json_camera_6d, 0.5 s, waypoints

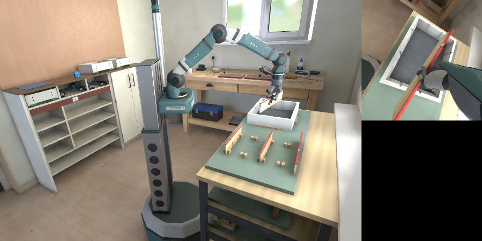R 515 -109 1236, -41 91 -2, 66 31 68, 0, tips 41 80 90, 22 65 126, 5 40 64. Base. Camera 588, -6 -92 -40
{"arm": {"position": [0.515, -0.109, 1.236], "rotation": [-0.629, -0.266, 0.731, 0.662, 0.310, 0.683], "gripper": 0.000, "thumb": [0.041, 0.080, 0.090], "index": [0.022, 0.065, 0.126], "middle": [0.005, 0.040, 0.064]}, "base": [0.000, 0.000, 0.000]}

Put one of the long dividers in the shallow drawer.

{"arm": {"position": [0.525, -0.132, 1.303], "rotation": [-0.775, -0.195, 0.601, 0.549, 0.265, 0.793], "gripper": 0.000, "thumb": [0.034, 0.087, 0.080], "index": [0.024, 0.060, 0.125], "middle": [0.005, 0.039, 0.065]}, "base": [0.000, 0.000, 0.000]}
